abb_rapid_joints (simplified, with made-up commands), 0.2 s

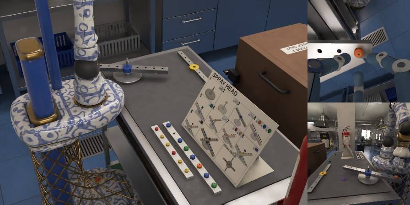R joints -57 10 15 129 -6 39 -43, 171 323 130, 2 3 -100, -50 87 1, 32, tips 0 -24 147, 21 12 147, -21 12 147. Torso joints 578. Base. Camera -296 -1446 1206, 34 72 -61, 90 -43 0
MoveAbsJ [-57.3,10.4,15.3,129.3,-5.6,38.9,-43.3], v10, fine, tool0;
g_MoveTo 31.5;
Set_thumb [0.0,-23.8,146.9];
Set_index [20.6,12.0,146.8];
Set_middle [-20.6,11.7,146.8];
Set_torso [577.7];
Set_base [0.0,0.0,0.0];

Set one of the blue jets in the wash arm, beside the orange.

MoveAbsJ [-53.3,7.8,13.9,130.8,-3.9,39.8,-48.3], v150, fine, tool0;
g_MoveTo 31.4;
Set_thumb [0.0,-23.9,146.9];
Set_index [20.3,11.3,146.7];
Set_middle [-20.8,11.4,146.8];
Set_base [0.1,0.0,0.0];
